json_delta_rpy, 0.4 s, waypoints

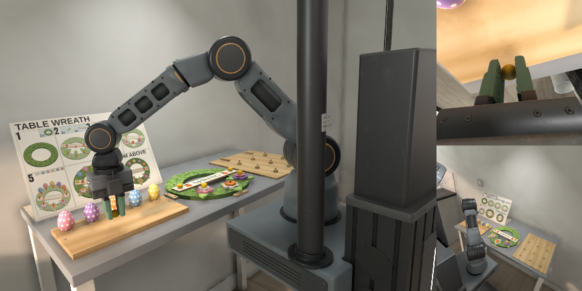R 316 433 55, 0 0 -100, -6 -100 0, 19. Base. Camera -385 625 347, 78 -58 -21, -61 -79 -6

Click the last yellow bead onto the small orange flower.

{"arm": {"position": {"x": 8.4, "y": -148.1, "z": 8.7}, "rotation": {"roll": -0.5, "pitch": 0.0, "yaw": -0.5}, "grip": 0.10}}
